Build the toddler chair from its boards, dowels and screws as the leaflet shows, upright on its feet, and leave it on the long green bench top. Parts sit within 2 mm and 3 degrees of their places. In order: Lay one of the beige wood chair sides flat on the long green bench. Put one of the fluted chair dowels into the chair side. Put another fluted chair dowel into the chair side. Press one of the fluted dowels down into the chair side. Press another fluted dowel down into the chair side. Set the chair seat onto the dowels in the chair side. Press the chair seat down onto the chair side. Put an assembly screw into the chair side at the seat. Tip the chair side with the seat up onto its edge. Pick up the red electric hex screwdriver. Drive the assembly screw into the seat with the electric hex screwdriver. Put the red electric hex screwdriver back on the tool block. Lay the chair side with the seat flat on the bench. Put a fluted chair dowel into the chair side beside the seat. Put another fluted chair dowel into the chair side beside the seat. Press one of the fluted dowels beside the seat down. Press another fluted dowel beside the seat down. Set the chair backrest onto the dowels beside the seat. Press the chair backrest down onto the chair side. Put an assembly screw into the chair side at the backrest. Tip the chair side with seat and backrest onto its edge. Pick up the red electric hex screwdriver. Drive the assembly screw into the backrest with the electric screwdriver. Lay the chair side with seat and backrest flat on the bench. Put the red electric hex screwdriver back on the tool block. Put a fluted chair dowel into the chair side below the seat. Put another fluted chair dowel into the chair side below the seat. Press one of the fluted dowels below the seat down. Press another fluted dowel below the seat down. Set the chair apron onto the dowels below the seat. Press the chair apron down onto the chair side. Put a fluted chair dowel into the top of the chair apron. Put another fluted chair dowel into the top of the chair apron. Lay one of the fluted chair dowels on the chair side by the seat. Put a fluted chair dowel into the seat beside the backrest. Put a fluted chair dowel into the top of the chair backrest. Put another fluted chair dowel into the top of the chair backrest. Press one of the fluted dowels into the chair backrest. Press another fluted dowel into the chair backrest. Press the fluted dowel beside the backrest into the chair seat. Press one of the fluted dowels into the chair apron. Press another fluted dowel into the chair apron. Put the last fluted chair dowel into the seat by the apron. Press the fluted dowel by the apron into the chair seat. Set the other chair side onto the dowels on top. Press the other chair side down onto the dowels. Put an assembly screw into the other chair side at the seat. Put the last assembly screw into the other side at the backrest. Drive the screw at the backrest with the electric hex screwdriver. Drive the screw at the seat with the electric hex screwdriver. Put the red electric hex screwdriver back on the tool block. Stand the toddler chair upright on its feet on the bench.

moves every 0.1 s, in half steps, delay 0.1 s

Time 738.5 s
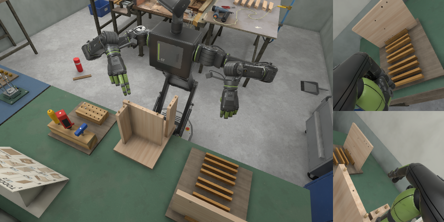C551 R462650403518594471524467409096t515491624i523605625m506602626r490540566l478538560e403658481 L577675386510599499517499599000t521456581i518453624m506457574r491460566l478461560e641652443

Lt500499502i499497501m500500501
Rt500499500 Lt499501517i499482504m500499511
Lt496519537i501468504m499486534
Lt495542540i502453500m499456547
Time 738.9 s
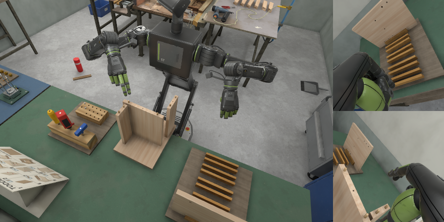C551 R462650403518594471524467409096t515488623i524606624m507606626r490540566l478539560e403658481 L577675386510599499517499599000t521456586i517447626m506457578r491460566l478461560e641652443

Lt495552523i505458496m501443536l501500500
Lt498535505i504473495m501454514
Lt499518497i505489497m501476501
hold
